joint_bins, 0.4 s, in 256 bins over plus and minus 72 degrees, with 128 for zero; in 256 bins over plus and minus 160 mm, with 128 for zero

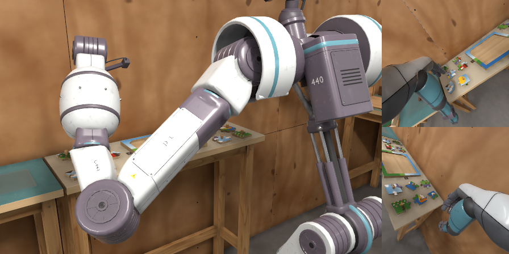R joints 102 81 -78 115 91 -53 -2, 644 -375 206, 3 2 -100, 82 58 4, 33, tips 22 31 153, 33 85 155, 9 85 154. L joints 4 51 52 137 69 -98 14, 424 511 233, 0 0 -100, -100 0 0, 119, tips 21 14 152, 33 -129 154, 9 -130 154. Torso joints 479. Base. Camera -664 775 552, 83 -47 -31, -50 -87 -1

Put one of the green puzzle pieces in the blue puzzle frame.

128 128 128 128 128 128 128 72 128 128 128 128 128 128 128 128 128 128 128 128 128 128 128 128 255 128 128 128 128 128 128 128 128 128 128 149 176 132
